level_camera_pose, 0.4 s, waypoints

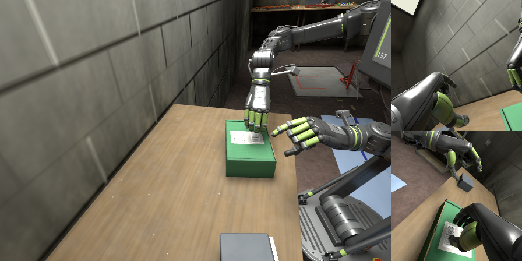R 197 429 633, 0 100 -1, -28 -1 -96, 28, tips 15 25 124, 21 69 125, 4 68 125, -12 69 121, -27 71 109. L 204 361 450, -85 53 6, 53 84 10, 49, tips 15 -3 124, 15 -90 126, 7 -44 74, -10 -40 66, -21 -39 60. Base. Camera 1356, -4 56 83, 100 6 0
R549607408500600499472499404028t500500500i500500500m500500500r500500500l500500500 L551590362415553506553584510049t500500500i500500500m500500500r500500500l500500500 B500500500

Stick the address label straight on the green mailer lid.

R551603416500600499472499404048t500484500i500515500m500514500r500514500l500515499 Lm500500499
